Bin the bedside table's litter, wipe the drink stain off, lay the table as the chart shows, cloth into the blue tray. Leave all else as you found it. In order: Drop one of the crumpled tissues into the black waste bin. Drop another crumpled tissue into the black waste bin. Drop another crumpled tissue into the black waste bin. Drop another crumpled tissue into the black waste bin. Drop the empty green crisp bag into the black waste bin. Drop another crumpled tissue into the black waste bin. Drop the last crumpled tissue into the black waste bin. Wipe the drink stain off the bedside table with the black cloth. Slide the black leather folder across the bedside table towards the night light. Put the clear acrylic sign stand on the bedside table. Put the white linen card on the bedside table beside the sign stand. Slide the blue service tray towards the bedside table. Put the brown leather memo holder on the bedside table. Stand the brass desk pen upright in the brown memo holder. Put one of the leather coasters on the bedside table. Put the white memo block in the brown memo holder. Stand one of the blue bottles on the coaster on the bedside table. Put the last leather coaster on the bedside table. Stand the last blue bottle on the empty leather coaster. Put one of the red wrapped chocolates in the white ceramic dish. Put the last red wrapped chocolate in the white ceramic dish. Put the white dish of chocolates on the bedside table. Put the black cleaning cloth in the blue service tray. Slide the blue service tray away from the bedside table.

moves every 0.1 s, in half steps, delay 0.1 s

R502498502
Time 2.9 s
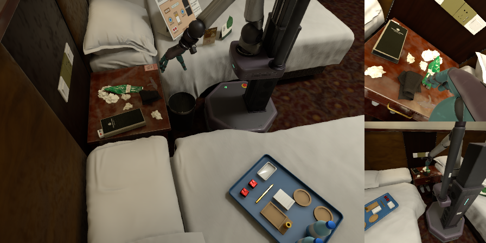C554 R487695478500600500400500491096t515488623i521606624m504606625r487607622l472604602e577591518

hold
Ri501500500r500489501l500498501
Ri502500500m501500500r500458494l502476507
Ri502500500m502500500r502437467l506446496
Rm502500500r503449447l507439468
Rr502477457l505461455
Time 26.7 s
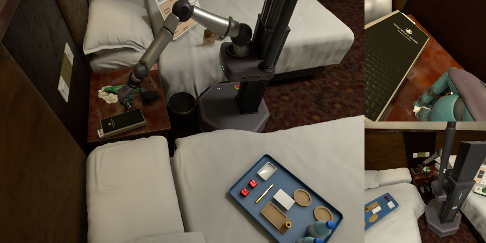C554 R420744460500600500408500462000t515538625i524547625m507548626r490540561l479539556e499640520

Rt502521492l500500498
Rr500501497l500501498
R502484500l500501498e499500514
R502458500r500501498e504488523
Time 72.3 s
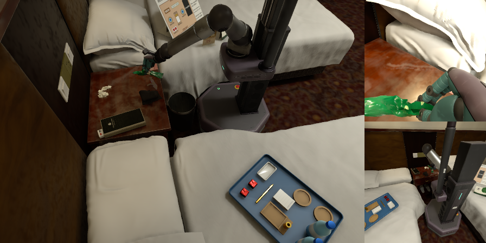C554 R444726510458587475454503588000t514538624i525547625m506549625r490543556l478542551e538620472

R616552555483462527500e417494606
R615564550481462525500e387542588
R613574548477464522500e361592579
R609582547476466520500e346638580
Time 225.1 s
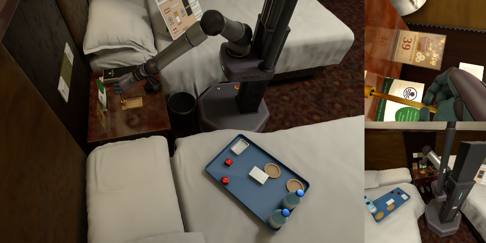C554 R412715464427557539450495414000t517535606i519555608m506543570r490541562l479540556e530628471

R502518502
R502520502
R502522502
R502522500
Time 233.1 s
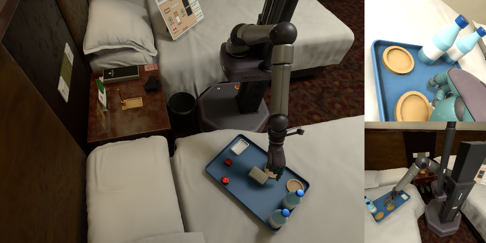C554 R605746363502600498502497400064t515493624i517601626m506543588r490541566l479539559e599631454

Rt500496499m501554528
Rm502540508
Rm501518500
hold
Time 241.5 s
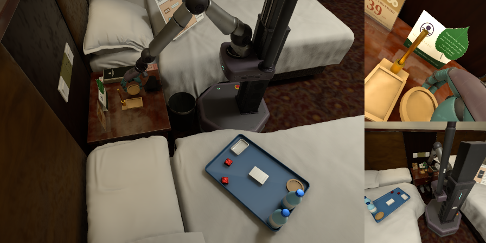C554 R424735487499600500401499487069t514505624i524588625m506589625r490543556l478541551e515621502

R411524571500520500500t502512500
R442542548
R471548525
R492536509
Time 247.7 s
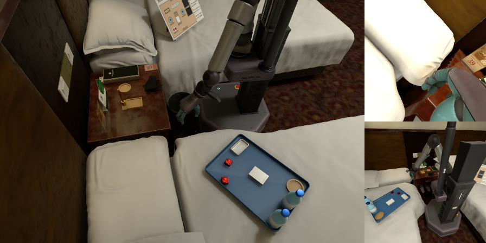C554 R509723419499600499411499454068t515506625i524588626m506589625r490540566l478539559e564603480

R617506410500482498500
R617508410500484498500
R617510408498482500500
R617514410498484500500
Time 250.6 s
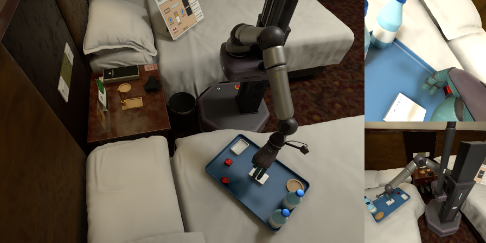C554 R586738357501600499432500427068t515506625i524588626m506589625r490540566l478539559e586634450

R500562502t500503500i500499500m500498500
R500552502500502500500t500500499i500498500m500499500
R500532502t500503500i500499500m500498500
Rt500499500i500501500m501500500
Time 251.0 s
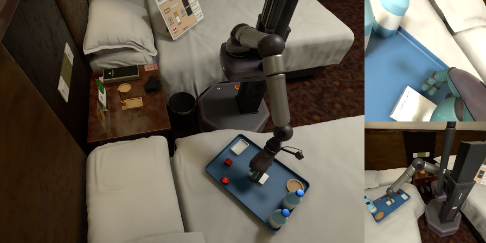C554 R586749357502600500431501428063t515508625i524587626m506586625r490540566l478539559e588640446

R500502502i500500499
Rt500505500i500496500m500495500
Rt500504500m500495500
Rt500504500i500494500m500495500
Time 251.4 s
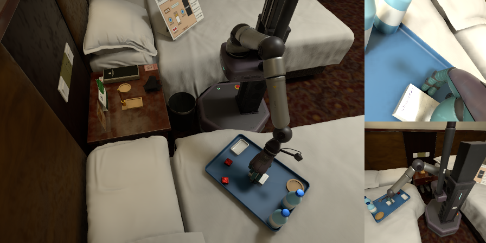C554 R586751357501600500431501428061t515509625i524585625m507585625r490540566l478539559e589642446

Rt500504500i500495500m500495500
Rt500499500i500495500m500499500
Rt500501500i500499500
Rt500507500i500498500m500498500r500500499l501500499
Rt501512499i500497500m500495499r500500497l501500497
Rt501512499i499496500
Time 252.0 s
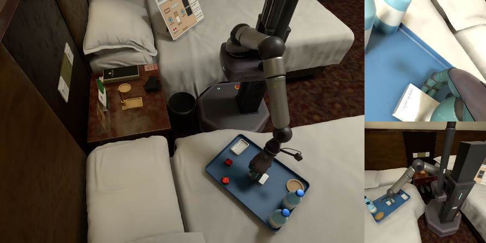C554 R586751357501600500431501428054t515511625i524580626m507580625r490540566l479539559e589642446

Rt501512498i499493499m500493498r500500497
Rr500500497l500500498
Rt500512499l500500498
Rr500500497l500501498
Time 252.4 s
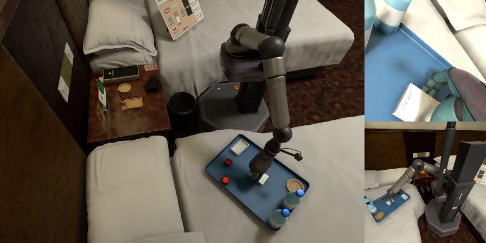C554 R586751357501600500431501428052t515513624i523579625m507579625r490540562l479539556e589642446

hold
Rr500501497l500501498
R500484502
R497456504
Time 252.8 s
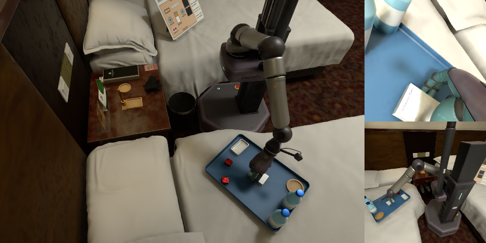C554 R586751357501600500431501428052t515513625i523579625m507579625r490540559l479541553e589642446

R477438516500508500500m499494499r500501498l500501498
R443438540500522500500
R410454564500534500500
R389472579500542500500r499502499
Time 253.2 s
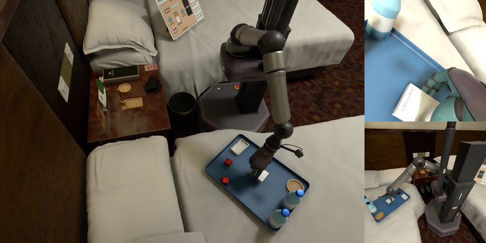C554 R583743359501600499428501431052t515513625i523579625m506579625r490541556l478542551e587635449

R382484585500544500500
R379490587502546500500e465462522
R379490587502546500500
R378490586502546500500
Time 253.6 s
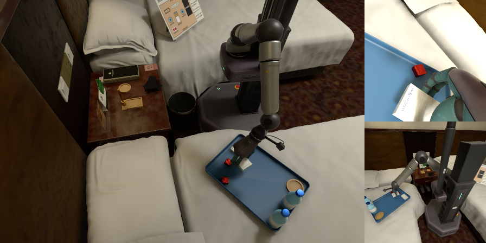C554 R564740372501600499413501450052t515513625i523579625m506579625r490543556l478542551e583627454

R379492587502546500500
R379490587500548500500
R379492587500548500500
R379490587500548500500
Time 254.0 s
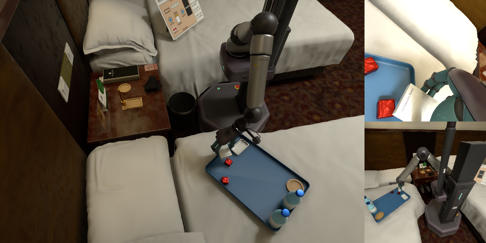C554 R544738386501600499403501475052t515513625i523579625m506579625r490543556l478542551e577622457

R379492587502548500500
R380490585502550502500
R380492585502550502500
R380492585502550502500
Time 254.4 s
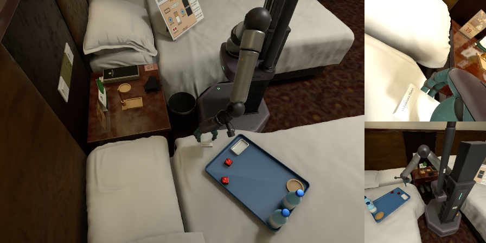C554 R524737400501600499400501502052t515513625i523579625m506579625r490543556l478542551e571619459

R382492585500550500500
R382490585500552500500e437506512
R382490583500552500500
R380490585502550500500
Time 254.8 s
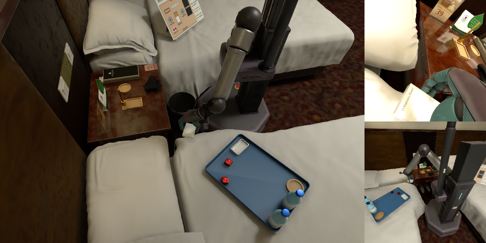C554 R504736414500600499405501531052t515513625i523579625m506579625r490543556l478542551e562619461

R381492587502550500500
R379490587500550500500
R382490585500550500500
R379490587500550500500
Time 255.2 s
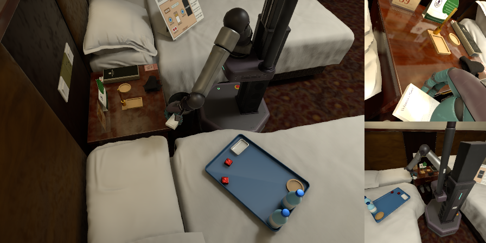C554 R484735428500600500418501557052t515513625i523579625m506579625r490543556l478542551e551622463

R381490587502548502500
R379490587500548502500
R382490585500548502500
R379492587500548500500
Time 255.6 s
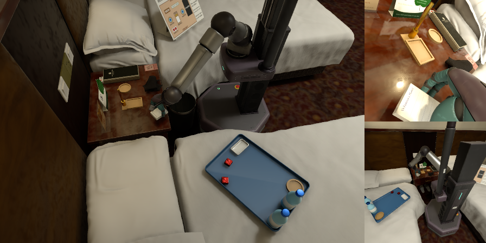C554 R466734441500600500435500576052t515513625i523579625m506579625r490543556l478542551e539627465

R381492587500546500500
R379492587500546500500
R387498582500544500500
R396512576500542500500
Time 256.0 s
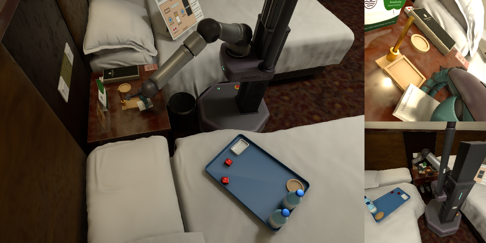C554 R444732456500600500461500592052t515513625i523579625m506579625r490543556l478542551e524636469

R422530558500532500500
R454546536
R481544515500508502500
Rt500513499m501495500
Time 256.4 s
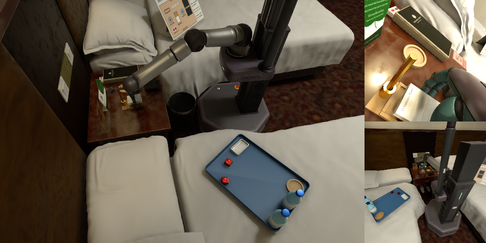C554 R429736467501600500480500598052t515513625i523579625m506579625r490543556l478542551e512651474

hold
hold
hold
hold
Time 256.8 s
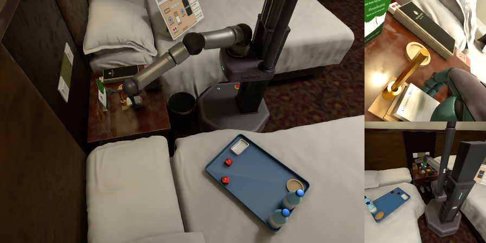C554 R428740467500600500481500598052t515513625i523579625m507580626r490543556l478542551e511654474

R502498502
R502500500
R502502500500502500500
R500504498
R500506500
R500506500
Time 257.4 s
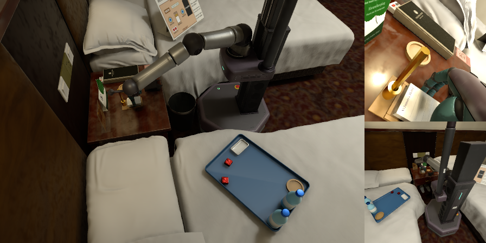C554 R428741467500600500482500598052t514513625i523579625m507580626r490543556l478542551e511655474

R502508502
R502510500
R502510502
R502498502t501506500i500497500m500497500
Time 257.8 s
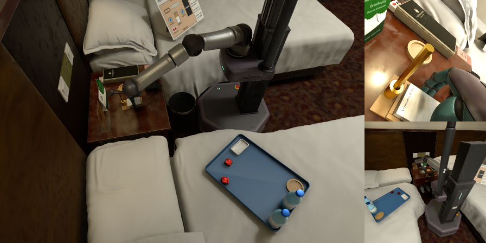C554 R428742467500600500482500598052t514513625i523579625m507580625r490543556l478542551e510656474

Rt500501500i500501500m500500501
Rt500498500i500502500m500503501
Rt500496500i500504500m500505500
Rt500493500i500507500m500509500r500499502l500499501
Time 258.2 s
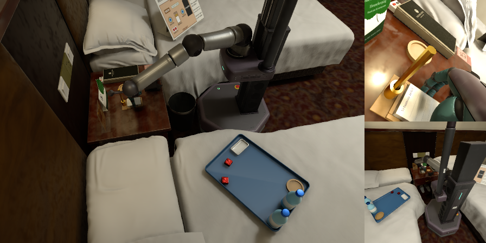C554 R428742467500600500482500598054t515511625i524580625m507580626r490543556l478542551e510656474

Rt500495500m500509500r501497503l501497503
Ri500504500r500499505l500499504
Rm500501500r500499503l501499503
Rm500499500r500501505l500501504
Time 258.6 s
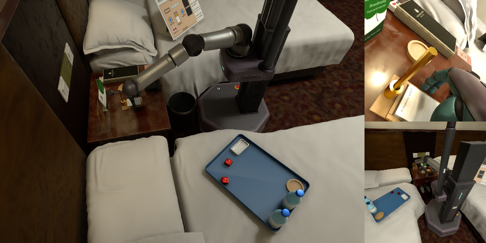C554 R428742467500600500482500598068t515505625i524587625m507590626r490541559l478540553e510656474

R502482498r500499505l501499505
R505456497500498500500t500501500r500499505
R524438482500490500500t500503500i500495500m499495500
R554440462500476502500
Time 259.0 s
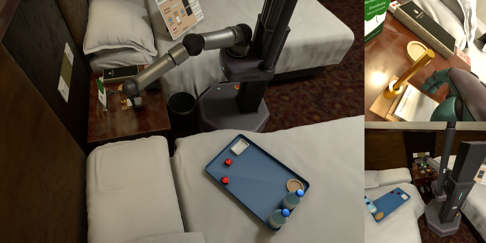C554 R428740466500600500482500598068t514505625i524587625m507589626r490540565l479539559e511655474

R583454439500462502500t500503500i500495500m500495500
R600466425500454502500t500503500m500496500
R606474423500450500500t500503500
R607478421500450500500t500503500
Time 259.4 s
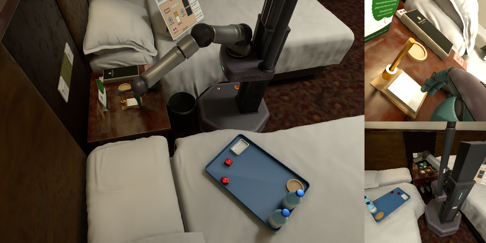C554 R439731458499600500465500594059t515509625i524582625m506583626r490540566l479539559e522639470

R607480421500450500500t501500500i500499500m500499499
R607480421500450502500t501505500i500496500m500497499r500500499l500500499
R607480421500450502500t500501500i500499500m500499500r500501500l500501500
R607480421500450502500t500506500i500497500m500498500r500500499l500500499
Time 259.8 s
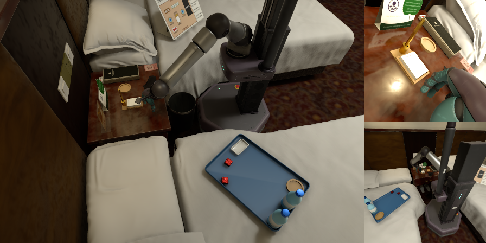C554 R456728445499600500440499580054t515511625i524581625m506580625r490540566l479539559e537627466

R607480421500450500500t500499500i500502500m500502500r500500501l500500501
R607482421498450500500e564460506
R607480421498450500500e559464509
R605480422498450502500e555468509
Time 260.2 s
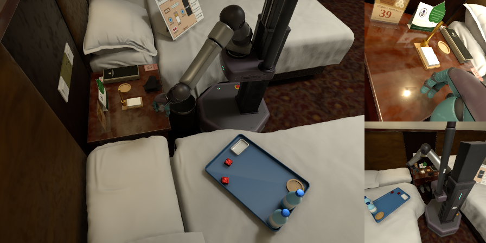C554 R472726433498600499422499562051t515514625i524580625m506580625r490540566l478539559e550619466

R605480420500450502500
R605480422500452502500
R607482421500452500500
R605480422498450500500
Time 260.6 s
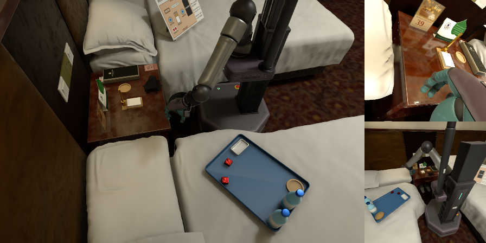C554 R491722418498600498406499534054t515512625i524581625m506581625r490540566l478539560e559614467

R605482422498450500500
R605480422498450500500
R605480422498450500500
R605480422498450500500
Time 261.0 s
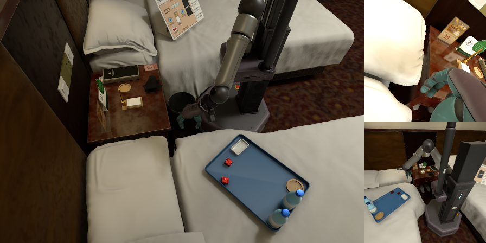C554 R508719405499600497400499506054t515512625i524581625m506581625r490540566l478539560e566611469

R605480422498450502500
R605482420498450502500
R607480419498450500500
R607480419498450500500
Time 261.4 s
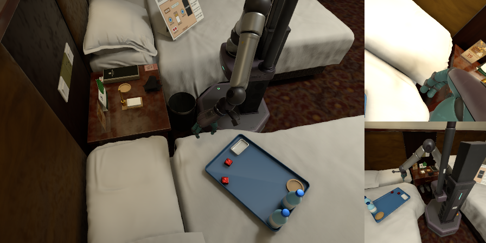C554 R526716391499600496403498477054t515512625i524581625m506581625r490540566l478539560e571610469

R607480419498450500500
R610480417498450500500
R610480415498450500500
R612478414498450500500
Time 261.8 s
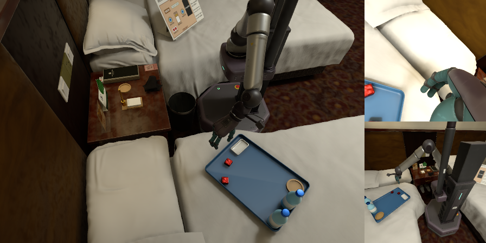C554 R544713377501600495413498450054t515512625i524581625m506581625r490540566l478539560e574611468

R614478414498450500500
R614480414498452500500
R614480414496452499500
R614480414496454497500
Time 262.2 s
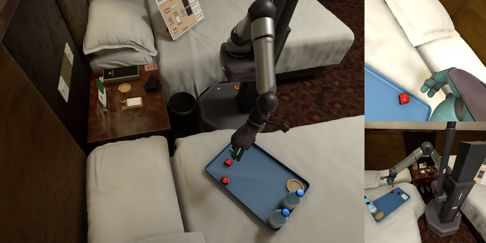C554 R562710363502600495431498428054t515512625i524581625m506581625r490540566l478539560e575614464

R614478414496454497500
R614478414498454498500
R614478414498454500500
R615478412498454500500
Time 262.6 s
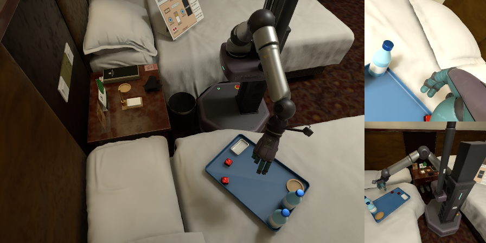C554 R582707348504600495452498412054t515512625i524581625m506581625r490540566l478539560e575622457

R612478414496454499500
R610480415496454497500
R593488428498462498500
R571502446498470498500
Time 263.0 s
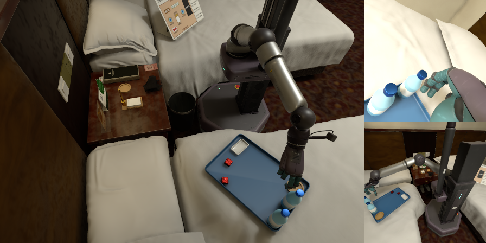C554 R601703333505600496477497403054t515512625i524581625m506581625r490540566l478539560e578637448

R541508467498482500500
R519506485
R507502495
hold
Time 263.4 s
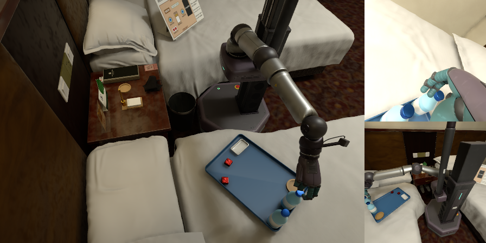C554 R610704326506600496491497400054t515512625i524581625m506582625r490540566l478539560e585651442

hold
hold
R500516502
R502534500498500500500t500505500i500495500m500495500
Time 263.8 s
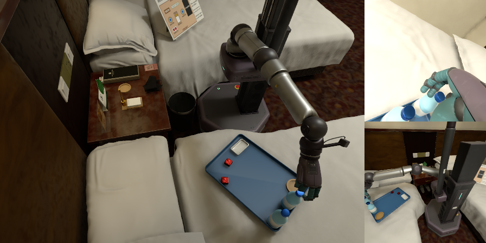C554 R611704326507600496491497400054t515512625i524581625m506582625r490540566l478539560e585652442

R502554498
R504560499i500495500m500495500
R502556498i500499500m500499500
R504546501t500508498i500496499m500497499r500500498l501500498
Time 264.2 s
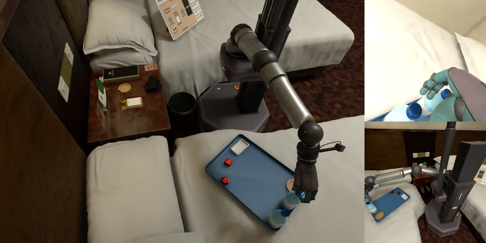C554 R611713325507600496491496401045t515517625i524576626m506576625r490540566l478539560e585654441

R502528502t500503500i500498500m500499500r500500499l501500499
Rt500508499i500495500m500496500r500500498l500500498
Rt500497501i500501501m500501501r500500501l500500501
Rt500503500i500495500m500496500
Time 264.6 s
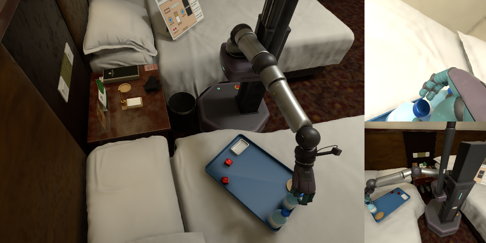C554 R611718325507600495491496401035t515523624i524572625m506574625r490540565l479539558e585657441

Rt499503500i500495500m500495500
Ri500494500
Rt500504500i500494500m500495500
Rt500503500i500494500m500495500
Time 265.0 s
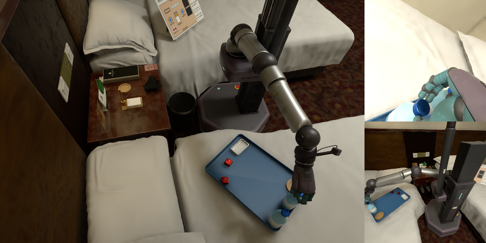C554 R611718325507600495491496401028t515525624i524567626m506569625r490540566l479539560e585657441

Rt500499500i500494500m500495500
Ri500499500m500495500
Rm500495500
Rm500495500
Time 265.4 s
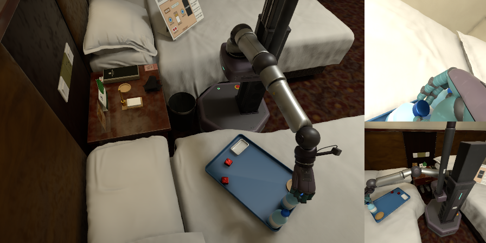C554 R611718325507600495491496401024t515524624i524563626m506563625r490540566l479539560e585657441

Rt501505499i500495499m500499499
Rt501511498i499493498m500498498r500500497l500500498
Rt501514497i499492498m500496498l501500497
Ri499494498r500500497
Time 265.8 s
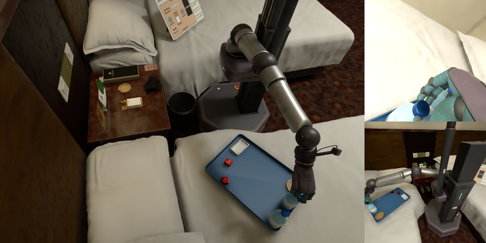C554 R611718325507600495491496401021t515526624i524562625m506562625r490540565l479539559e585657441

Ri499493498m500495498r500500497l501501497
Rr500500497
Rr500500497l500500498
Rr500500497l500500498
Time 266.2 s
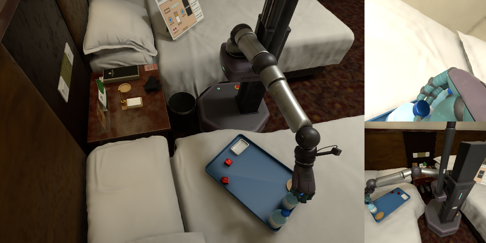C554 R611718325507600495491496401021t515526624i524561625m506562625r490540561l479540555e585657441

hold
Rr500501497l500501498
hold
hold
R499498504r499501499l500501499
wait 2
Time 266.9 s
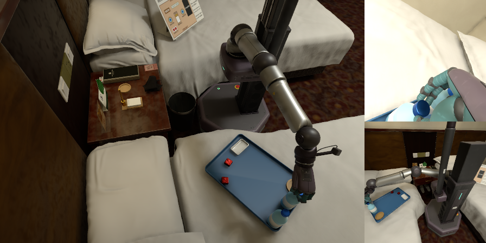C554 R611718325507600495491496401021t515526624i524561625m506562625r490541557l478541552e585657441

Rr500502499l500501499
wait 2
R499470504
R494442509
R470426527498504500500t502513497m500495498e464426520
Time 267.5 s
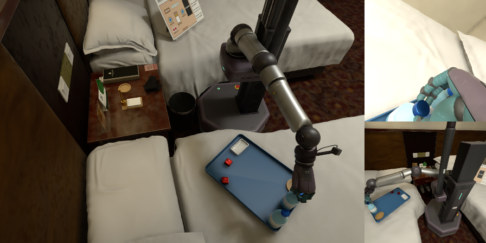C554 R611717325507600496491496400021t515526624i524561625m506562625r490543556l478542551e585656441

R444430550500510500500t502515496i498492497m500493497e440392535
R417446574500514500500t502517495i498491497
R401460589500518500500
R392470595500518500500m499493497
